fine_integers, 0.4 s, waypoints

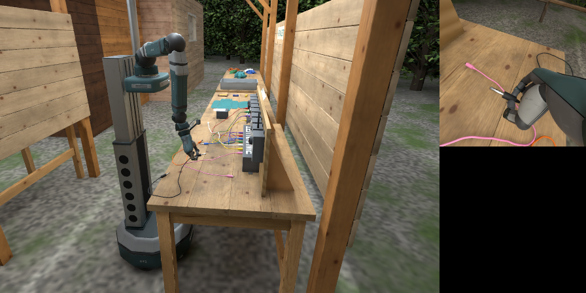R 397 -284 911, 45 29 -84, -5 -94 -35, 2, tips 18 35 106, 18 58 107, 6 45 63. Base. Camera 622 -1512 1509, -8 92 -39, 100 9 1
39738,-28443,91089,-27270,1810,-6405,167,1755,3451,10572,1846,5778,10692,612,4460,6342,0,0,0

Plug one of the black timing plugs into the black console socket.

48235,-21923,90909,-25571,2341,-3482,0,1856,4551,10072,2046,4778,10192,612,4560,6243,-3,0,1
